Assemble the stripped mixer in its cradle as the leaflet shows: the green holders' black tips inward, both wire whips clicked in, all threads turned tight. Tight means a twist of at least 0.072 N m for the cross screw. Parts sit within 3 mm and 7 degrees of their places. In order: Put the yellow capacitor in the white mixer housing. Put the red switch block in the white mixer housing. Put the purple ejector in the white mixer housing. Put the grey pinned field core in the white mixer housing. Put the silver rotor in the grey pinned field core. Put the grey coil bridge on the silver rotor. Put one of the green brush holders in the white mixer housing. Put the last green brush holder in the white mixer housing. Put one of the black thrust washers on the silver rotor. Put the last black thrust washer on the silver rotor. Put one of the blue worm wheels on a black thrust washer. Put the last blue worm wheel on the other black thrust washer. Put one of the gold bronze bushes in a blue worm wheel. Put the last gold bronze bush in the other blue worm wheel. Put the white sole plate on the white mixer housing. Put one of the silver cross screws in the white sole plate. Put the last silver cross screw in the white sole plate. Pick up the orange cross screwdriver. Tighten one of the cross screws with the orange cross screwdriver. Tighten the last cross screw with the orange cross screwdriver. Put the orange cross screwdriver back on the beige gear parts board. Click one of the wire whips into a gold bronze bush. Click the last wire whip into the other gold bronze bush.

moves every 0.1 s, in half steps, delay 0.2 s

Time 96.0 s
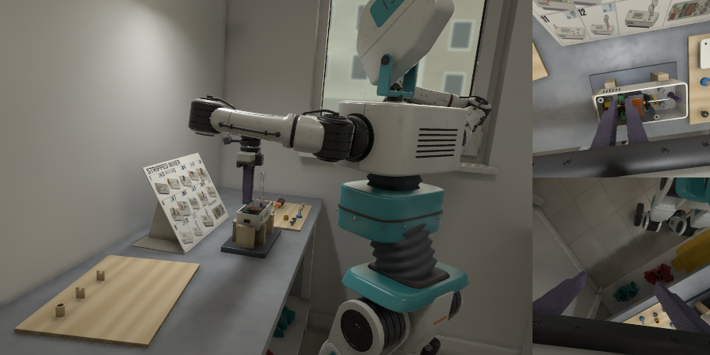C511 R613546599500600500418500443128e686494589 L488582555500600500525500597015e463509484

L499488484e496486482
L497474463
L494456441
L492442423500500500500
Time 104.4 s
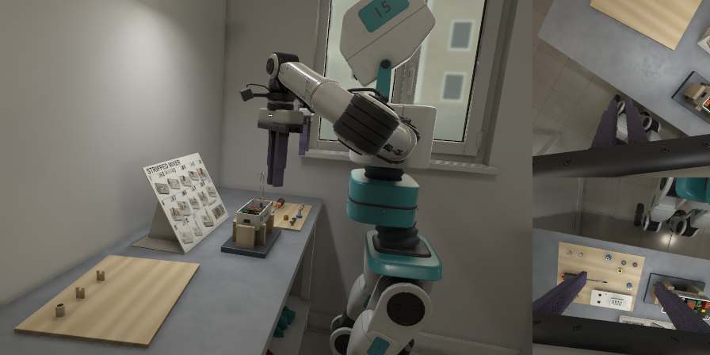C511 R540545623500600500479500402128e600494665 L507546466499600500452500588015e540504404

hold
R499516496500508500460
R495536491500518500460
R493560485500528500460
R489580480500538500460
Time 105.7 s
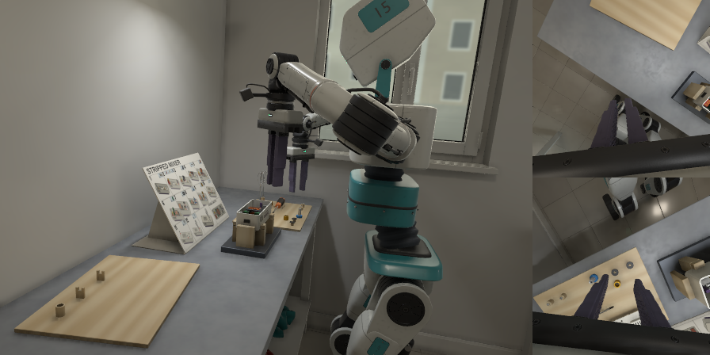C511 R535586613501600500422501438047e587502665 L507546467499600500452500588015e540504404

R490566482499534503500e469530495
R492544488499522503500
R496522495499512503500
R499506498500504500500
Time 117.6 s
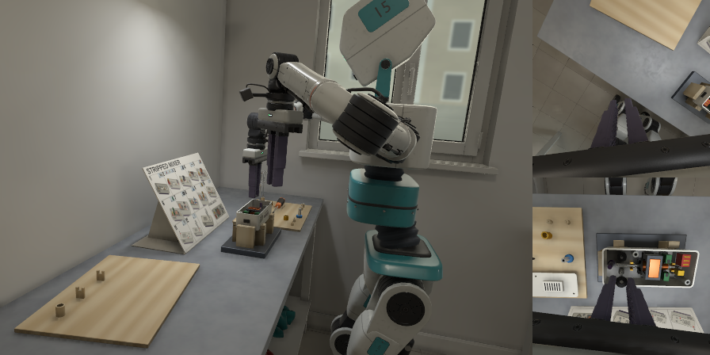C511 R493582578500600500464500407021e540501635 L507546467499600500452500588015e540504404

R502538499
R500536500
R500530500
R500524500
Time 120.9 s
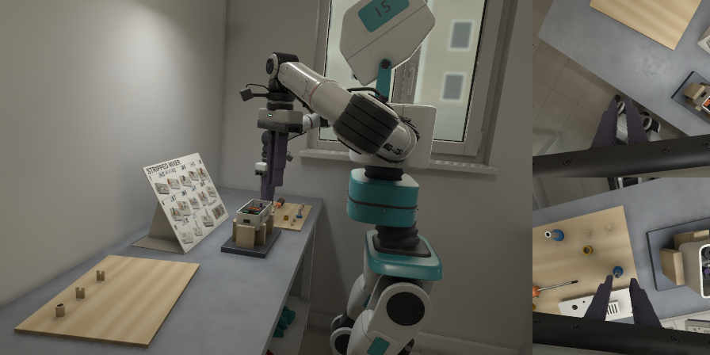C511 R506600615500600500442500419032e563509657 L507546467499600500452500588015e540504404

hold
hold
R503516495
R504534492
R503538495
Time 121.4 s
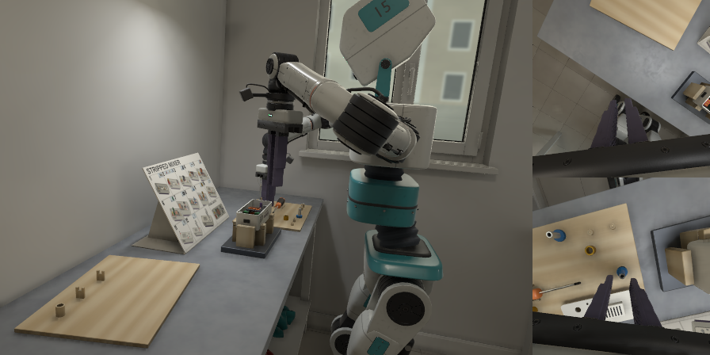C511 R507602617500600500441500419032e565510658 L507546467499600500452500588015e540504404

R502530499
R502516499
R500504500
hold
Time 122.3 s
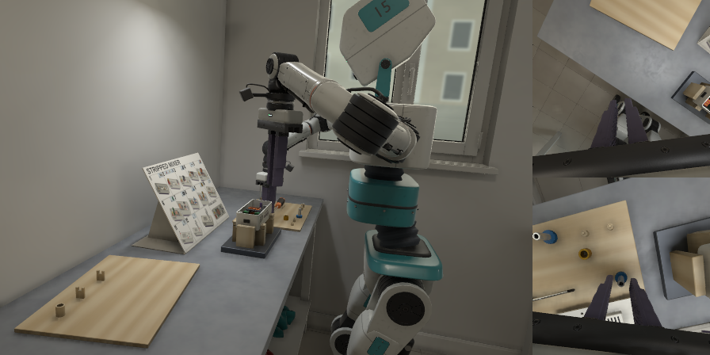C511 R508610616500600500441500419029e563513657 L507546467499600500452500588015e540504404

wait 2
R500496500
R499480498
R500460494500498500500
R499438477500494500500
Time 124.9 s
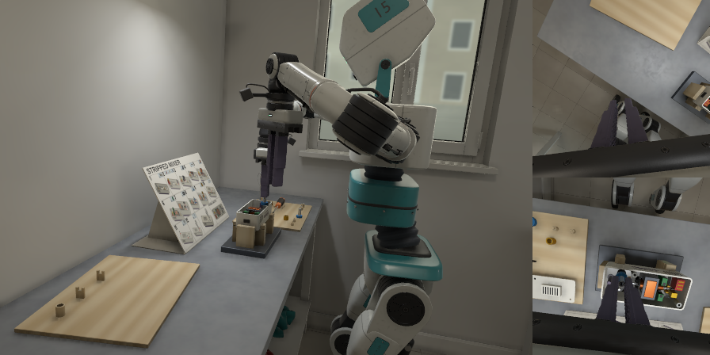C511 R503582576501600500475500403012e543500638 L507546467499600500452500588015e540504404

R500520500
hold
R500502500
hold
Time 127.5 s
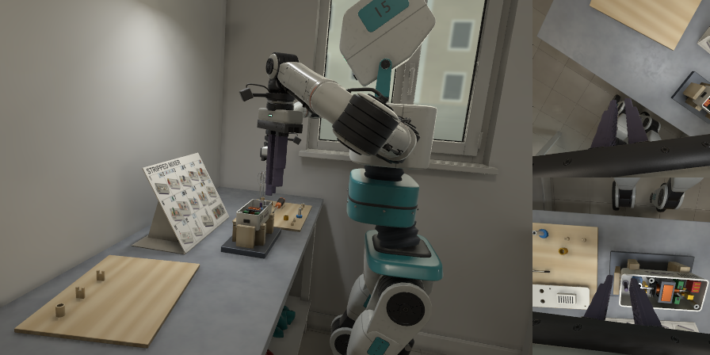C511 R509581587500600500466500406032e552499647 L507546467499600500452500588015e540504404

R554534584500520500500
R554536584499520498500
R554538584501520497500
R554540584502520499500
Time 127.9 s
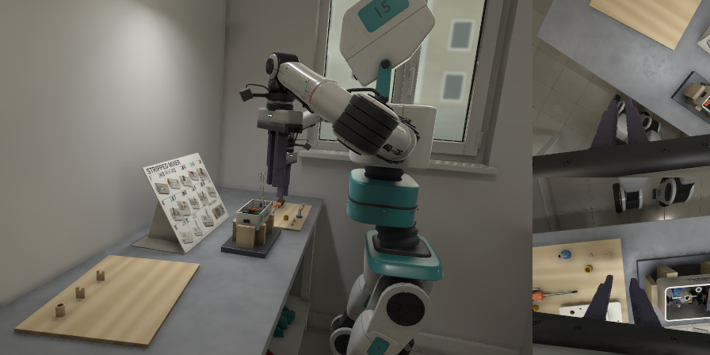C511 R521587605499600499452499413032e571504660 L507546467499600500452500588015e540504404

R554538584502520499500
R551536580502520499500
R547532573502518499500
R537524555502514499500
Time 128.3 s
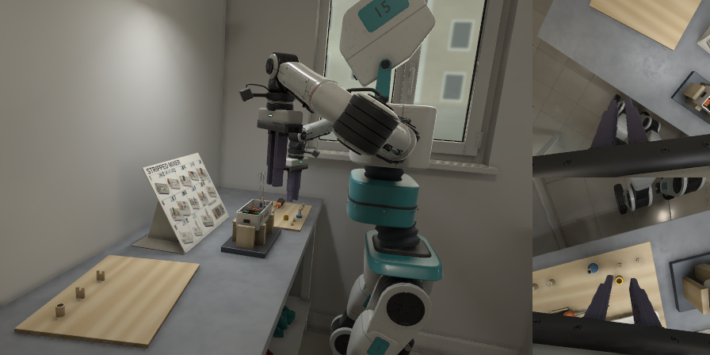C511 R533596624500600499439499421032e593511667 L507546467499600500452500588015e540504404

R524516536502510499500
R511508520
hold
R500500500
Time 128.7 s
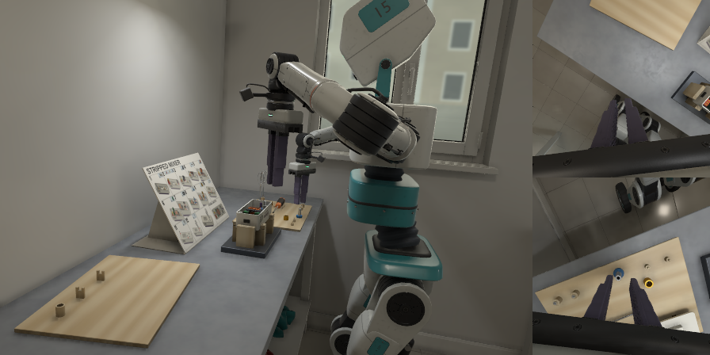C511 R542601636500600500430500428032e608515667 L507546467499600500452500588015e540504404

hold
R499504498
R499518498
R499534498
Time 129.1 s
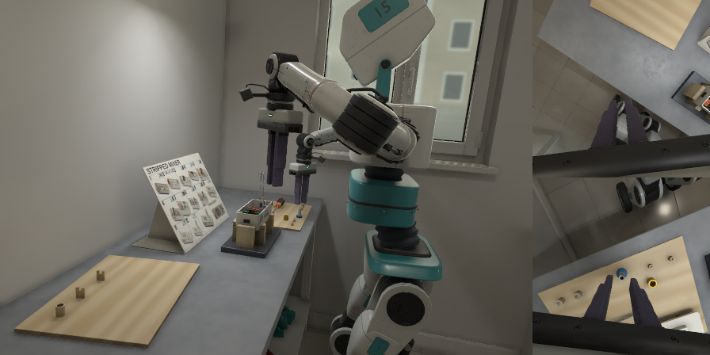C511 R542602637500600500430500429032e608516667 L507546467499600500452500588015e540504404

R500536500
R500528500
R500516500498500501500
hold
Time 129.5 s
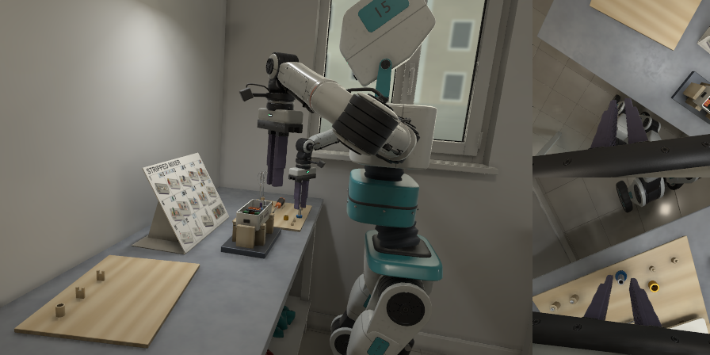C511 R542608637500600501430500429032e606516667 L507546467499600500452500588015e540504404

hold
hold
R500500500500500500468
hold
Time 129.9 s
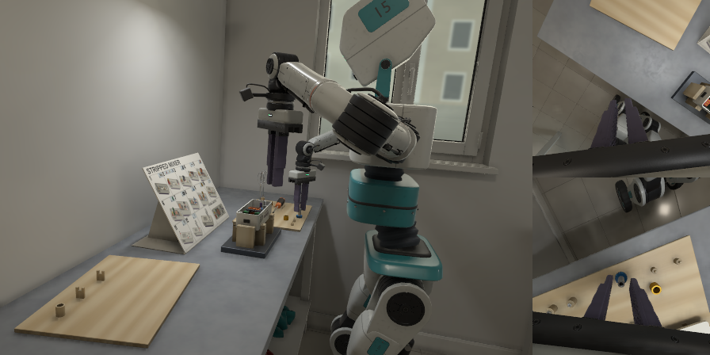C511 R542610637500600500430500429032e606516667 L507546467499600500452500588015e540504404

hold
hold
hold
hold
R499490498
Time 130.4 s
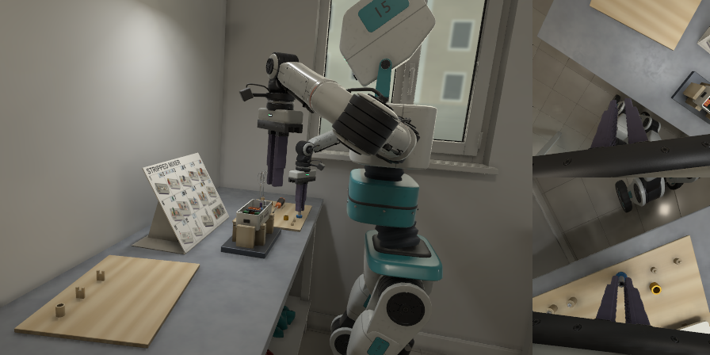C511 R542610637500600500430500429012e606516667 L507546467499600500452500588015e540504404

R499474498
R488456487500496500500
R473444467500492500500
R458444448502488499500e434472498
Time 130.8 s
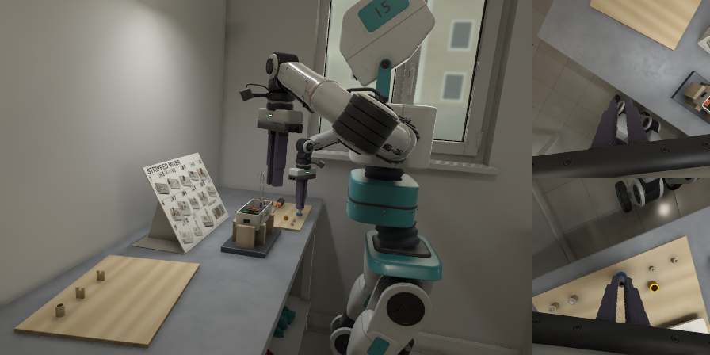C511 R542606636500600500430500428012e607516667 L507546467499600500452500588015e540504404

R446450435500482500500e412462493
R439452427499480498500e401460487
R438452425499482498500
R438454425498482501500
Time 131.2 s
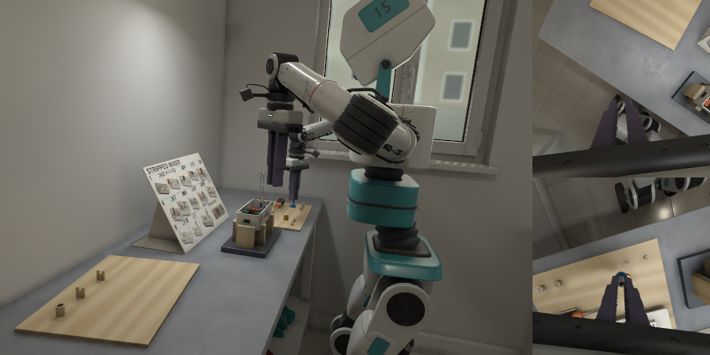C511 R532594624500600500439500421012e594510667 L507546467499600500452500588015e540504404

R438456425499480503500
R438454425499480503500
R438454425500480500500
R438456423500480500500e420468446
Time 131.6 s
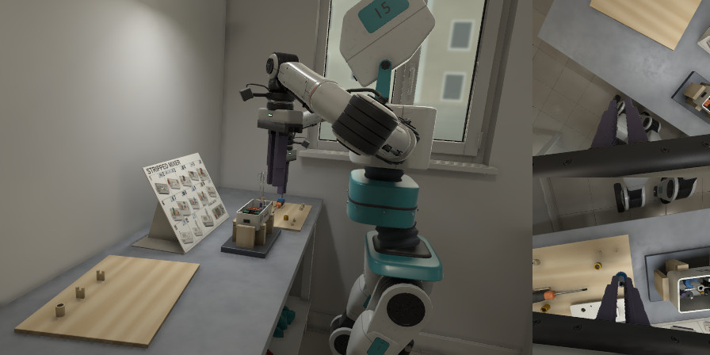C511 R518584608500600500451500413012e573503661 L507546467499600500452500588015e540505404

R438460423498480501500e427470442
R438466425499482503500
R439478427499482503500
R448488437498484501500
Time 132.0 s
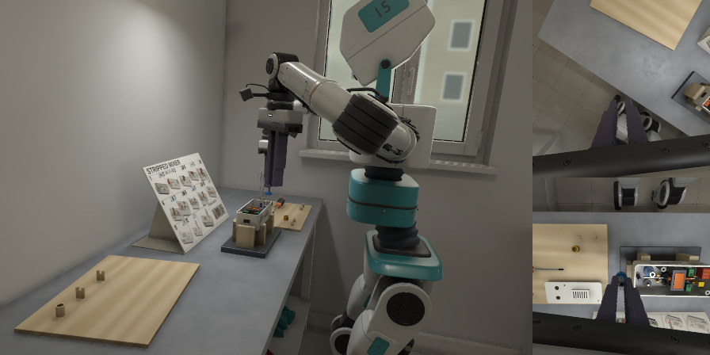C511 R504574591501600500464500407012e555496649 L507546467499600500452500588015e540504404

R463496455500488500500
R479498473501492502500
R491500490
hold
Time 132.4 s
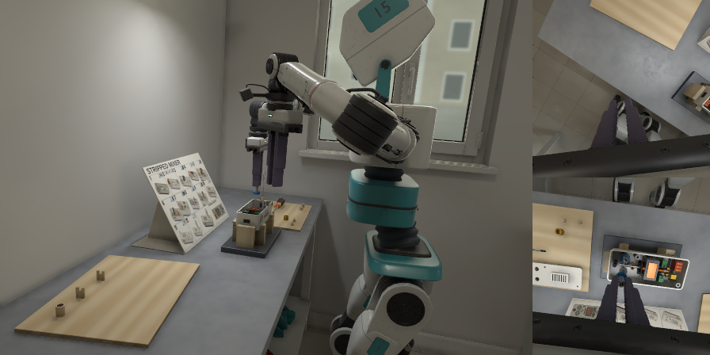C511 R494572579501600500475501403012e543496636 L507546467499600500452500588015e540504404

hold
hold
hold
R502512499
R502528499498502501500
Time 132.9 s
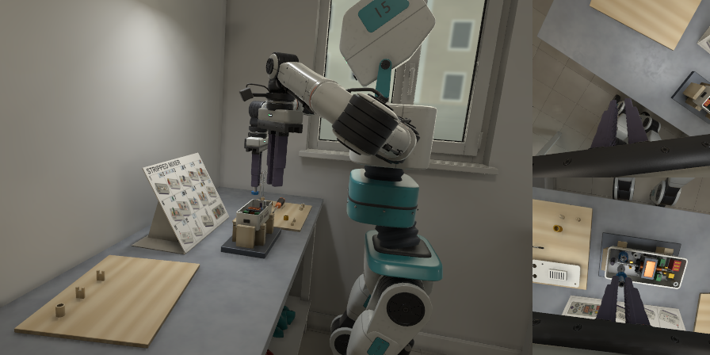C511 R494572578500600500475500403012e542496635 L507546467499600500452500588015e540504404

R502538499
R501540502
R500534500
R500526500
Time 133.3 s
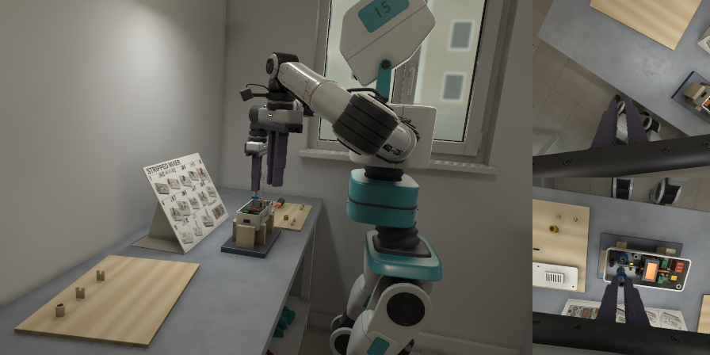C511 R494577578500600500474500403012e541498636 L507546467499600500452500588015e540504404

R500522500
R500520500e497502497
R500518500
R500516500
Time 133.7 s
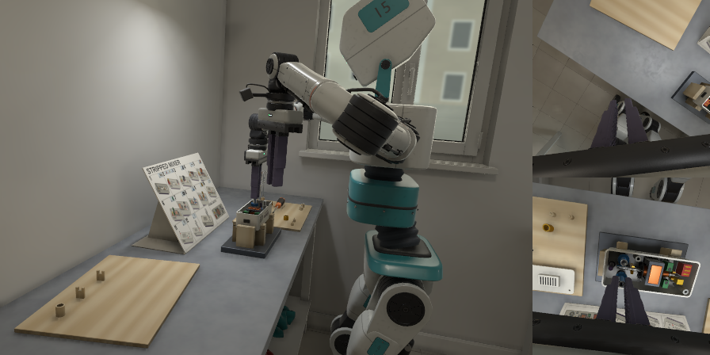C511 R494584578500600499475499403012e541501636 L507546467499600500452500588015e540504404

hold
hold
hold
hold
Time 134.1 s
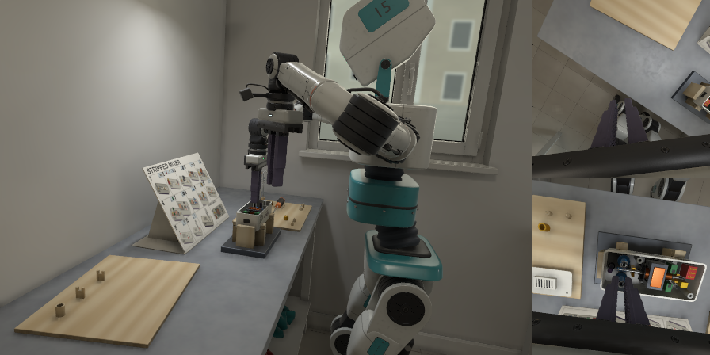C511 R494587578500600499475499403012e540502635 L507546467499600500452500588015e540504404

R500500500500500500510
R500500500500500500504
hold
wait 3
R500498500
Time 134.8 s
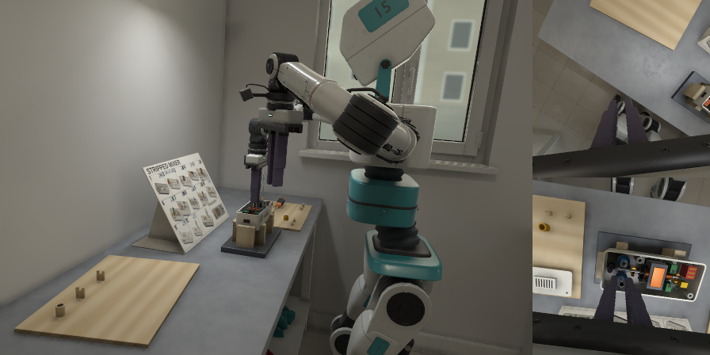C511 R494587578500600499475499403016e540502635 L507546467499600500452500588015e540504404

R500488500
R500476500
R500472500
R500474500
R500484500
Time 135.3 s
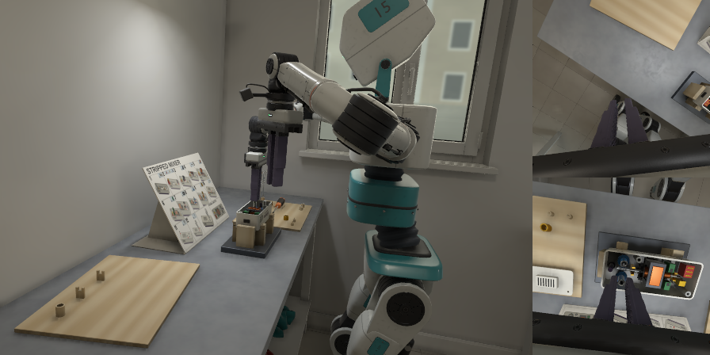C511 R494584578500600499475499403016e541501636 L507546467499600500452500588015e540504404

hold
hold
R509496514502504499525
R520494529502510499500
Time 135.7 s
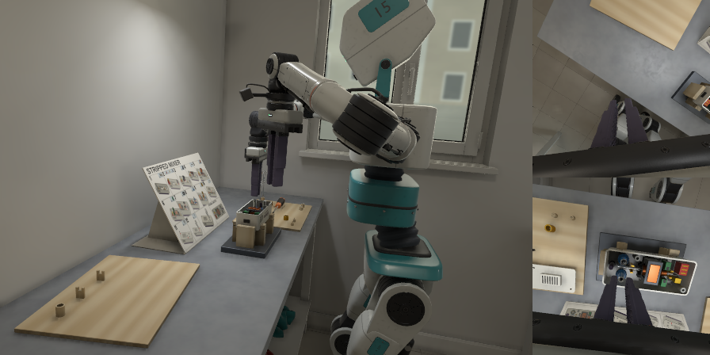C511 R494581578500600499475499403016e541499636 L507546467499600500452500588015e540504404

R535498552500516500500
R548506571499522498500
R553522580499524498500
R553540582502524499500e567514558
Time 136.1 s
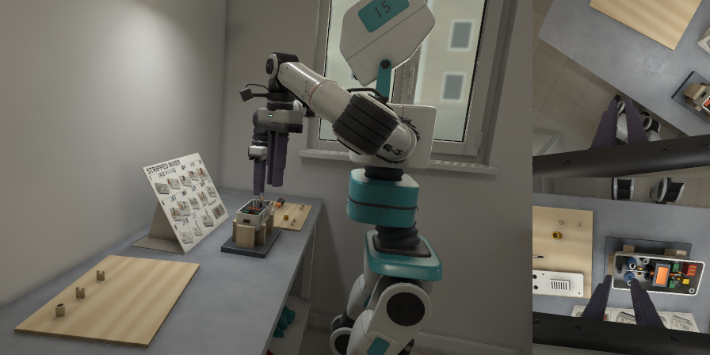C511 R497580583500600500470500405036e546499641 L507546467499600500452500588015e540504404

R553552580502524499500e567518552
R552556576500524500500e570526549
R551560574499524498500e571530545
R549558575501524497500e568528537
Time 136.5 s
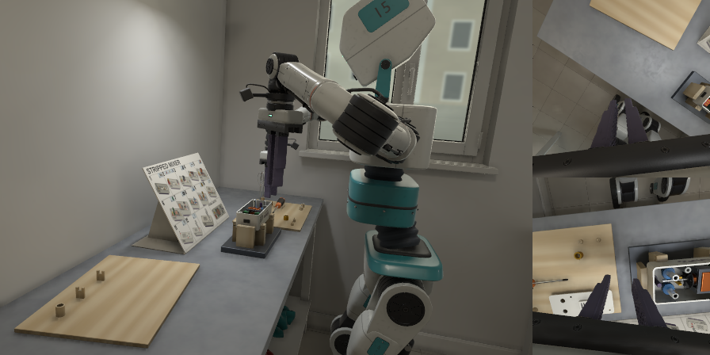C511 R510588602500600500451500413041e561502654 L507546467499600500452500588015e540504404

R548556571502522499500e564528528
R543552564500520500500
R535540550500516500500
R522526535502510499500
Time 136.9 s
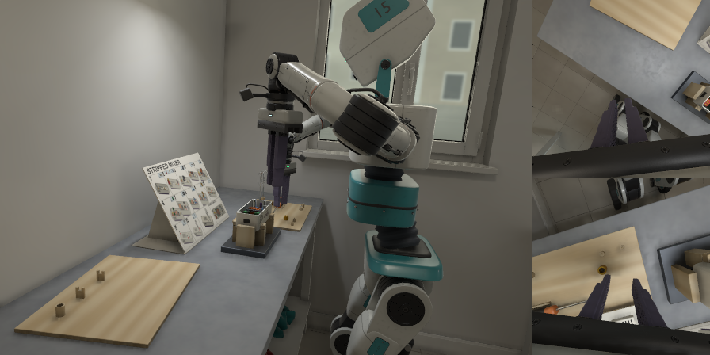C511 R521601618500600500436500423041e576509663 L507546467499600500452500588015e540504404

R512514517
R502504506500502500500
hold
hold
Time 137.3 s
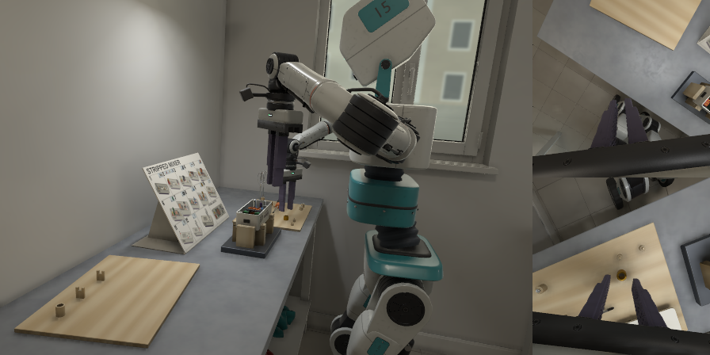C511 R526607626501600500430501429041e584512665 L507546467499600500452500588015e540504404

R499518498
R499534498
R499536498
R500528500501500502500
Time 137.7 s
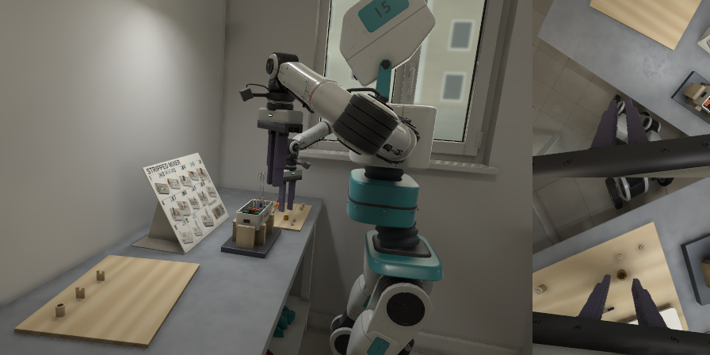C511 R526608626500600500430500429041e584512665 L507546467499600500452500588015e540504404

R502516499
hold
hold
R500500500500500500460
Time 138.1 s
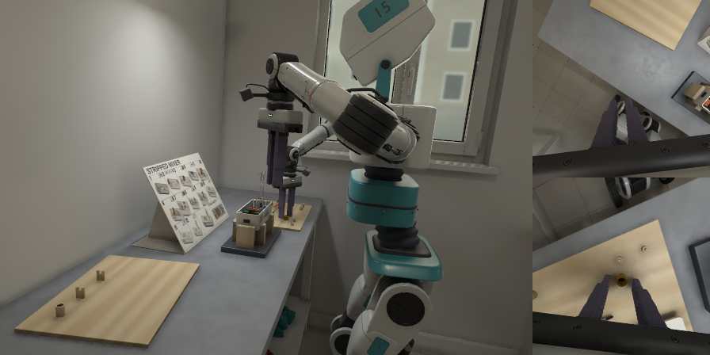C511 R526615626500600500430500429041e582514665 L507546467499600500452500588015e540504404

hold
hold
hold
hold
hold
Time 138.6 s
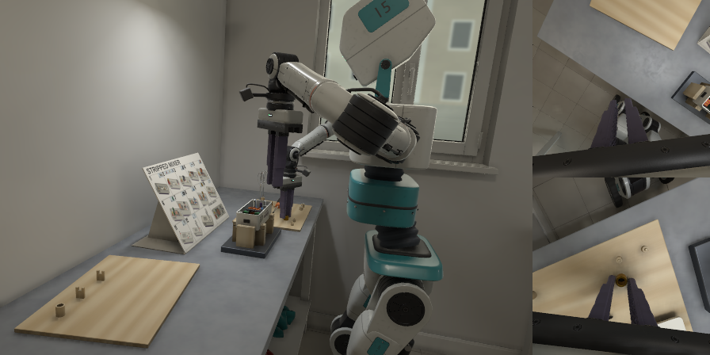C511 R526615626500600500430500429020e582514665 L507546467499600500452500588015e540504404

R500496500
R499480498
R496460493
R485442473500496500500e483478493
R475432449499492498500e463468489
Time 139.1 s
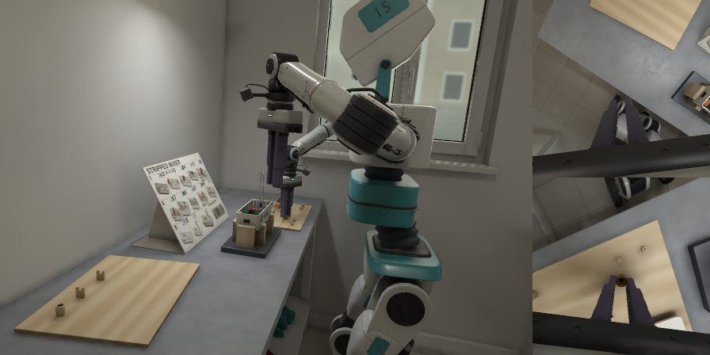C511 R526613626500600500430500429020e582514665 L507546467499600500452500588015e540504404

R465430429501492497500e436468476
R461434418500490500500e430466470
R460438414500490500500
R458436415500490500500
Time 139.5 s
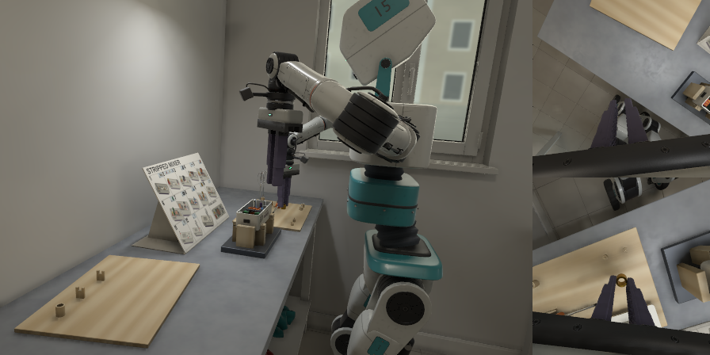C511 R521599616500600500433500426020e575508662 L507546467499600500452500588015e540504404

R457438413500488500500
R457442413498488501500
R457454411498490501500e434470439
R458468415498490501500
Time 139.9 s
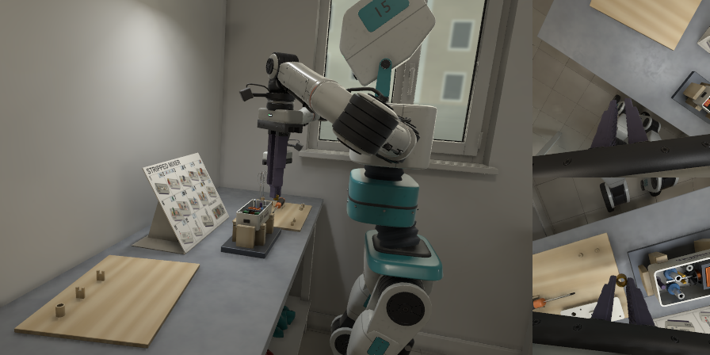C511 R512585597500600501439501421020e559501653 L507546467499600500452500588015e540504404

R465482431500492500500
R477494453500494500500
R488500476
hold
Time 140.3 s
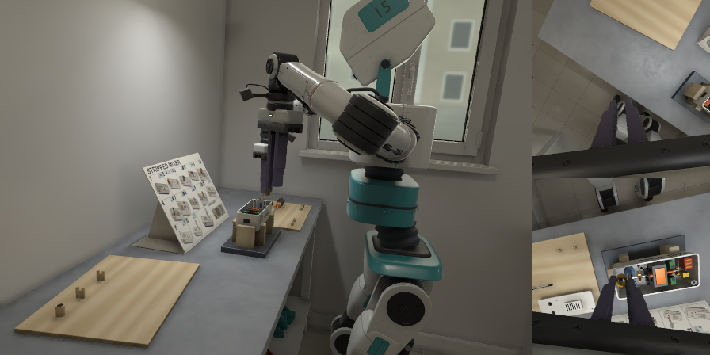C511 R503577579501600501445501417020e545496639 L507546466499600500452500588015e540504404

R500500500498500501500
hold
hold
R501504502
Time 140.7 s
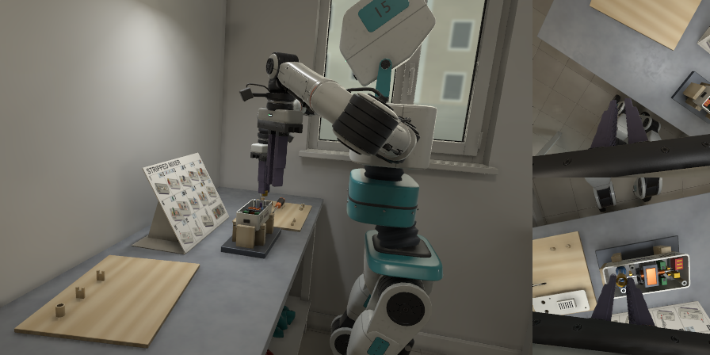C511 R502577576500600500446500416020e543496637 L507546467499600500452500588015e540504404

R501508504498500501500
R501520504
R501532502
R499534498
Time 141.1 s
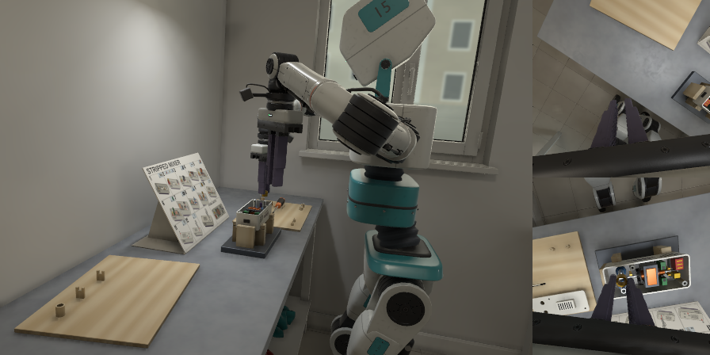C511 R502578576500600500446500416020e543497638 L507546467499600500452500588015e540504404

R499528498
R500522500
R500520500
R500520500
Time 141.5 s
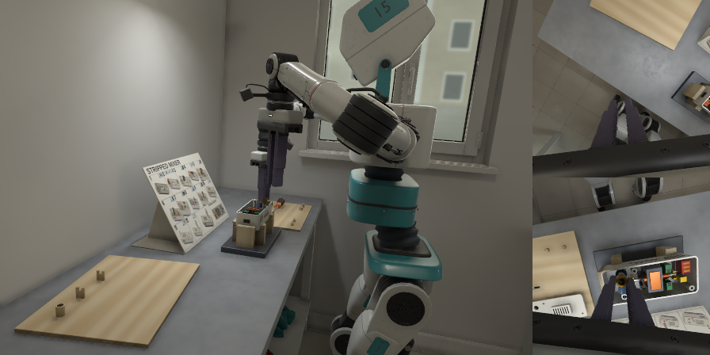C511 R502585576500600500446500416020e542500638 L507546467499600500452500588015e540504404

R500518500
R500510500
hold
hold
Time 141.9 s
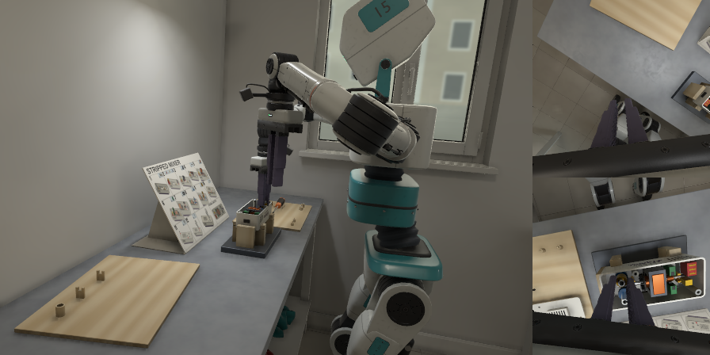C511 R502589577500600499446500416020e542503638 L507546467499600500452500588015e540504404

R500498500500500500510
R500500500500500500504
R500498500
R500486500
R500472500e504480499
R500466500
